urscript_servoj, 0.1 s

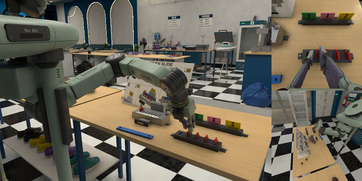R joints 28 109 89 109 102 97 -111, 397 -520 64, 50 -23 -84, -41 -91 0, 16. Torso joints 573. Base. Camera -380 -508 415, 94 24 -26, 24 -97 -3
servoj([0.4895, 1.9031, 1.5510, 1.8946, 1.7884, 1.7008, -1.9342])
rq_move(221)
set_torso([0.573])
set_base([0.000, 0.000, 0.0000])

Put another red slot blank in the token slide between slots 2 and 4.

servoj([0.4917, 1.8894, 1.5709, 1.9038, 1.8063, 1.6899, -1.9482])
